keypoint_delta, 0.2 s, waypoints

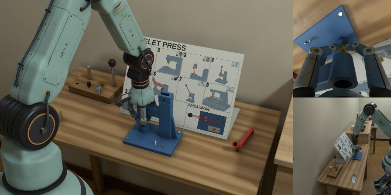R -46 903 1113, 1 100 0, -9 0 100, 17, tips 0 -15 147, 15 9 146, -15 8 147. Base. Camera 1748, -2 59 81, 100 4 0

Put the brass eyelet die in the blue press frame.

R500505501500500513502500483t500511495i488492493m513492493 B500500500
